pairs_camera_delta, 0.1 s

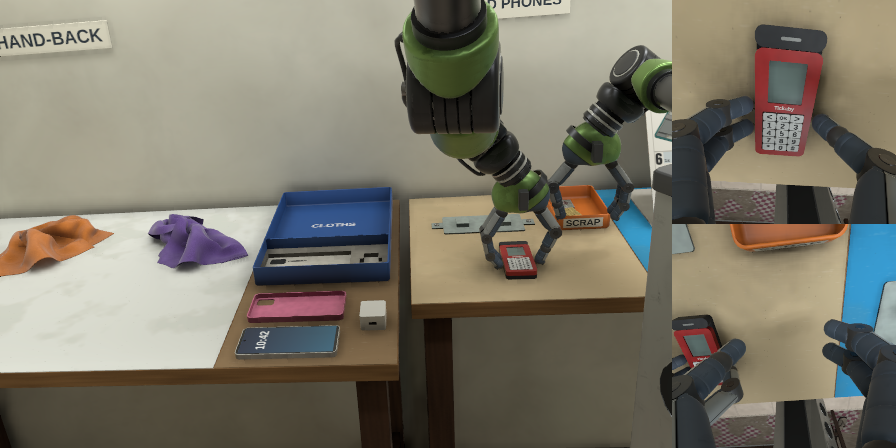R 427 -23 1202, 8 91 40, 99 -4 -12, 70, tips 0 -44 144, 12 43 145, -12 43 145. L 307 54 1187, 9 91 41, 99 -4 -12, 53, tips 0 35 145, 12 -35 146, -12 -35 146. Base. Camera 573, -9 -91 -40

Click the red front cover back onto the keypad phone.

R: position x=+0 y=+0 z=+0 thumb thumb_x=+0 thumb_y=-1 thumb_z=+0 index index_x=+0 index_y=+0 index_z=+0 middle middle_x=+0 middle_y=+0 middle_z=-1 | L: position x=-4 y=-23 z=-10 rotation rx=+0.0 ry=+0.0 rz=+0.0 grip=+28 thumb thumb_x=+0 thumb_y=+15 thumb_z=+1 index index_x=+0 index_y=-13 index_z=+1 middle middle_x=+0 middle_y=-13 middle_z=+1 | base forward=+0 left=+0 turn_left=+0.0
